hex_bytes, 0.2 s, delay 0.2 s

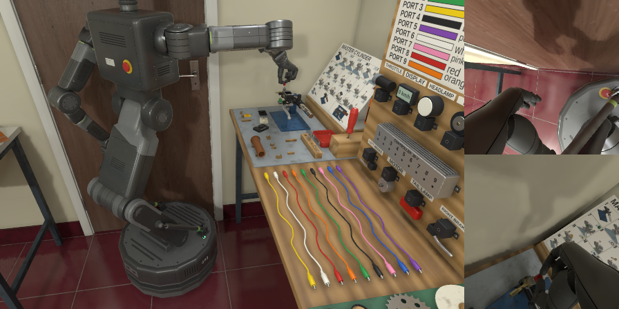R 261 508 1447, 1 100 -2, 77 0 63, 1, tips 18 34 106, 19 56 108, 7 45 62, -10 43 56, -22 42 51. L -603 952 1265, 38 83 -41, 71 -54 -45, 96, tips 15 12 123, 21 -106 124, 4 -106 125, -13 -107 122, -28 -104 102. Base. Camera 1484, 0 54 84, 100 0 0

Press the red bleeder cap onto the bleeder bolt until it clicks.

7FE8028137ED7FA7FFFFD800800800800800800800800800800800800800800800800800800800800800000800800800800800800800800800800800800800800800800800800
